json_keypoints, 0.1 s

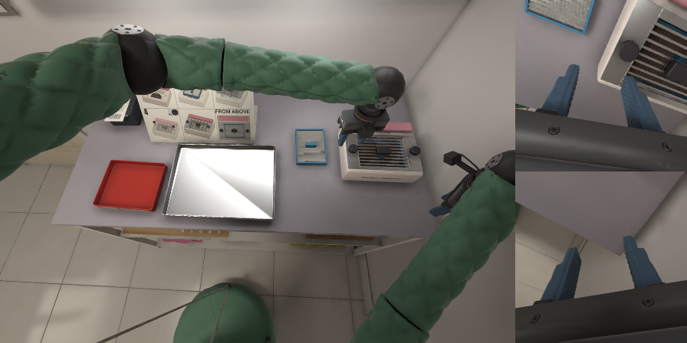R 760 -392 149, 0 0 -100, 94 -34 0, 49. L 826 -110 174, -1 0 -100, 57 -82 -1, 48. Base. Camera 383 -76 775, 34 25 -91, 49 -87 -6
{"right": {"points": [760.6, -392.2, 269.1, 728.0, -380.1, 149.2, 792.5, -403.4, 149.0]}, "left": {"points": [827.2, -109.9, 294.2, 845.8, -137.8, 174.0, 807.1, -81.5, 174.3]}, "base": [0.0, 0.0, 0.000]}

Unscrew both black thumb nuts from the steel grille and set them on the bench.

{"right": {"points": [813.5, -367.8, 270.8, 787.4, -346.2, 150.7, 840.8, -389.3, 150.9]}, "left": {"points": [843.8, -125.3, 282.0, 850.7, -158.7, 162.0, 837.1, -91.7, 162.0]}, "base": [0.1, 0.1, 0.000]}
